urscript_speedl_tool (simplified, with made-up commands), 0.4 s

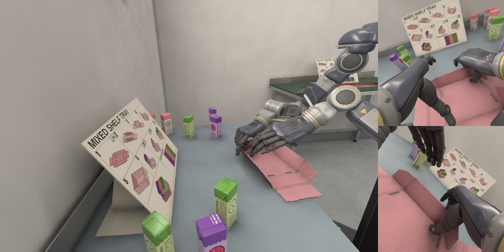R 194 377 622, -36 91 -22, -78 -42 -46, 51, tips 17 -2 122, 15 83 125, 6 44 74, -9 40 66, -21 39 59. L 265 316 543, -19 93 31, 97 13 20, 96, tips 15 36 106, 21 -130 107, 4 -130 108, -12 -131 104, -30 -123 86. Base. Camera 1293, -3 37 93, 100 7 0

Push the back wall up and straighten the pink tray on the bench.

right: speedl(in_tool([-0.008, 0.046, 0.020, 0.00, 0.00, 0.00]), a=5)
right: rq_move(140)
right: set_thumb([-0.001, 0.032, -0.002])
right: set_index([0.000, 0.000, 0.000])
right: set_middle([0.000, 0.000, 0.000])
right: set_ring([0.000, 0.000, 0.000])
right: set_little([0.000, 0.000, 0.000])
left: speedl(in_tool([0.001, 0.000, 0.000, 0.00, 0.00, 0.00]), a=5)
left: rq_move(0)
left: set_thumb([0.000, 0.000, 0.000])
left: set_index([0.000, 0.000, 0.000])
left: set_middle([0.000, 0.000, 0.000])
left: set_ring([0.000, 0.000, 0.000])
left: set_little([0.000, 0.000, 0.000])
set_base([0.000, 0.000, 0.000])
